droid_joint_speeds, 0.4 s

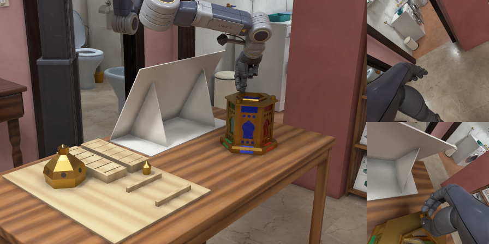R joints 42 56 -81 54 95 -74 -90, 513 -198 176, 0 -1 -100, -6 100 -1, 8, tips 14 36 124, 23 59 125, 6 58 125, -9 41 57, -21 41 52. L joints 79 20 -11 119 9 -102 -3, 244 548 355, 0 0 -100, -50 -86 0, 96, tips 15 12 123, 21 -106 124, 4 -106 125, -13 -107 122, -28 -104 102. Torso joints 792. Base. Camera 283 -1621 553, 3 94 -33, 100 -3 1

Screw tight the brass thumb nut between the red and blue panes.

[0.71, -0.34, -0.36, 0.97, -1.14, 0.94, 2.26, 1.00, 0.000, 0.000, 0.000, 0.000, 0.000, 0.000, 0.000, 0.000, 0.000, -0.001, 0.002, -0.002, -0.001, 0.002, -0.002, 0.00, -0.01, 0.00, 0.00, -0.01, 0.01, 0.00, 0.00, 0.000, 0.000, 0.000, 0.000, 0.000, 0.000, 0.000, 0.000, 0.000, 0.000, 0.000, 0.000, 0.000, 0.000, 0.000, 0.002, 0.000, 0.000, 0.000]
